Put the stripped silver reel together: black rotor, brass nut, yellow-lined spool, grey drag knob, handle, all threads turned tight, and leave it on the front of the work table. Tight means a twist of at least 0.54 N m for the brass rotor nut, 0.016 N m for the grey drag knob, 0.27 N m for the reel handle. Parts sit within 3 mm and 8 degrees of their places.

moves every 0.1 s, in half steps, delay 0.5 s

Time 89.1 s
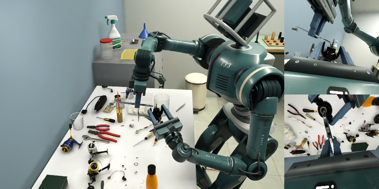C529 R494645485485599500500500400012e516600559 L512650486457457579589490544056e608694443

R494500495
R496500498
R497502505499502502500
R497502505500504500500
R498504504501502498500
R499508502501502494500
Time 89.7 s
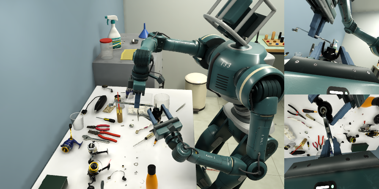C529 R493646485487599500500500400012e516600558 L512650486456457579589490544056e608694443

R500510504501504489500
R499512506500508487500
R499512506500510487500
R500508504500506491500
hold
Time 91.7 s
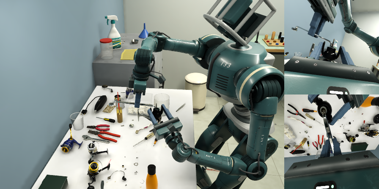C529 R493645485485599500500500400012e516600558 L512650486457457579589490544056e608694443

R491500505
R492500498
R494500495
R496500498
R497500505499502502500
R499502506500504500500
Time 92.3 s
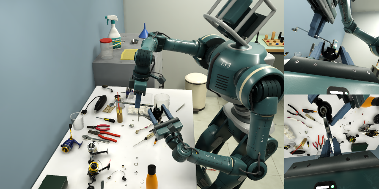C529 R493645485486599500500499400012e515600559 L512650486456457579589490544056e608694443

R498504504501502498500
R499508502501502494500
R500510504501504489500
R499512506500508487500
R499512506500510487500
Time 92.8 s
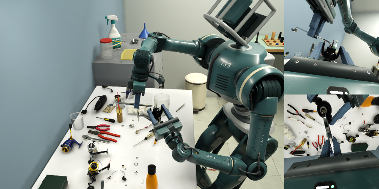C529 R493646485486599499499499400012e515600559 L512650486456457579589490544056e608694443

R500508504500506491500
hold
hold
R500494500499500506500
R501486498501500512500
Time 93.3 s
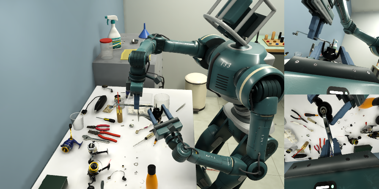C529 R493648486497600500493500400012e515603558 L512650486456457579589490544056e608694443

R503480493502492519500
R506480487500484522500
R503486490499488515500
hold
hold
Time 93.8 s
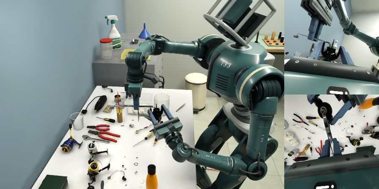C529 R493648487497600500492499400012e515602559 L512650486456457579589490544056e608694443

hold
R503502499
R503506499
hold
R502502501
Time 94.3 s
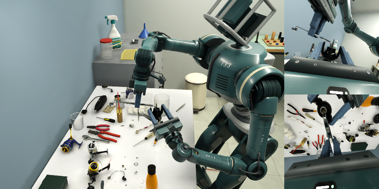C529 R493645485484599500500500400012e516600558 L512649486456457579589490544056e608694443

R502500501
hold
hold
R496500503
R491500505
R492500498
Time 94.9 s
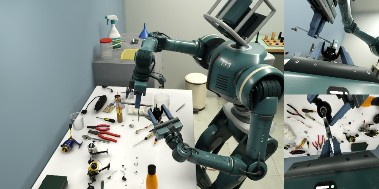C529 R494646485485599499499499400012e516600559 L513650486457457579589490544056e608694443

R495500493
R496500498
R497500505499504502500
R499502506500504500500
R499504502500502496500
R499506502499502493500
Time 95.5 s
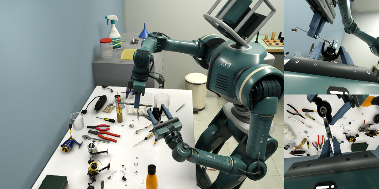C529 R493646484486599500500500400012e516600558 L512650485456457579589490544056e608694443

R500508504501506489500
R499510506500508487500
R499512506498508486500
R500508504500506491500
hold
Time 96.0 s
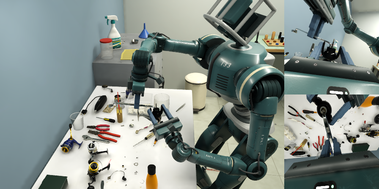C529 R493647485489599500498499400012e515601558 L512650486456457579589490544056e608694443

R501500498500500500500
R500500500
hold
R501494503500502504500
R503486504500502509500
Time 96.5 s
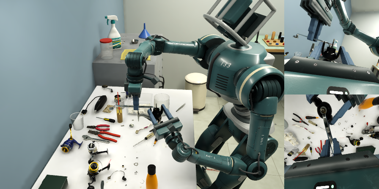C529 R493649486499600500492500400012e515604558 L512650486457457579589490544056e608694443

R504482500502494514500
R504480491501484521500
R503484488500484518500
hold
hold
